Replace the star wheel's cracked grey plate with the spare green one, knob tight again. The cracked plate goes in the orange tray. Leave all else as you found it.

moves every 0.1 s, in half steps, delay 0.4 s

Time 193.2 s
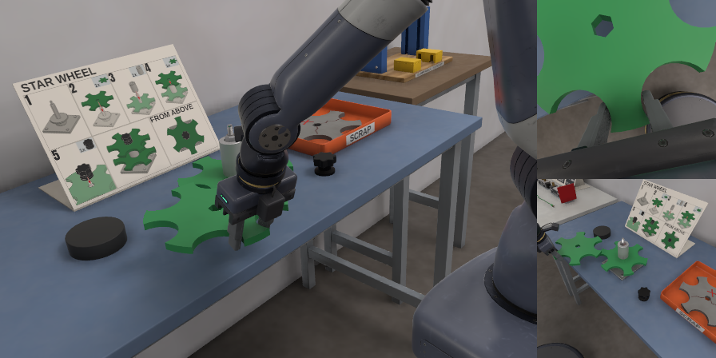C525 R484600428478593529580500560043e553486402

R511450593502494502500
R513460599502494500500
R513466601504494500500
R515476603504494502500
R513486603504494502500
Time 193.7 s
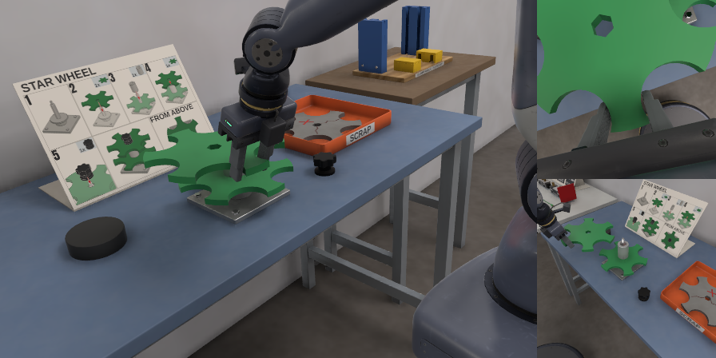C525 R486580447476593527576501565043e567482404

R513498597504496502500
R512508583502498502500
R509516557502498502500
R504520532
R503512512
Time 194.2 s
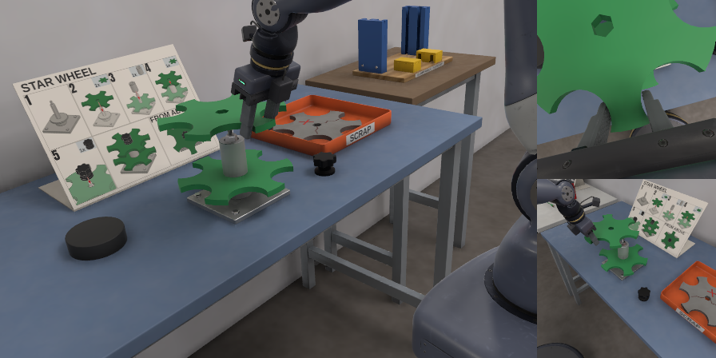C525 R489575474475593526572500569043e566483412

hold
hold
hold
R500496500504500502500
hold
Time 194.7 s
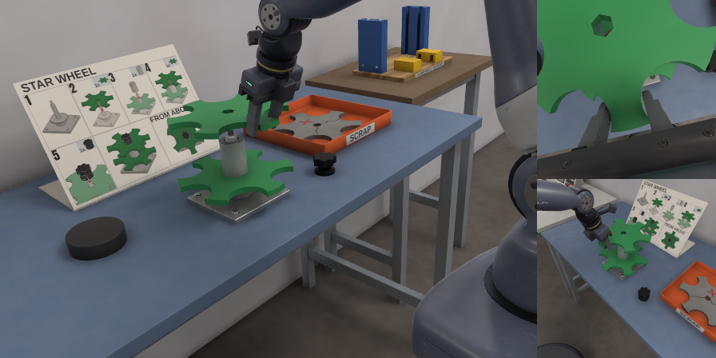C525 R491579485474593526571500570043e562486420

R502504498
R504520498
R502532500
R502534500
R502528500
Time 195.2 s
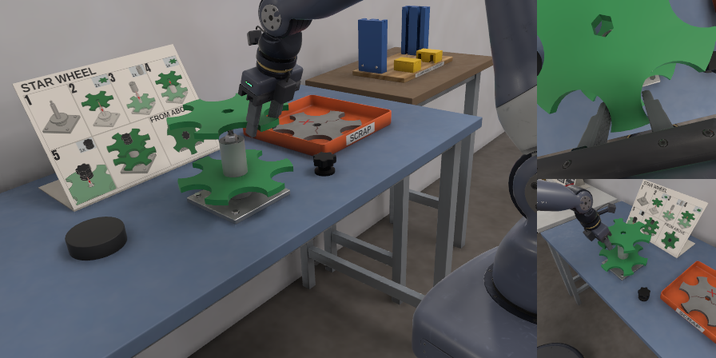C525 R490579485474593527571500570043e562486419

R502520498
R502516498
R502516500
R502512500
hold
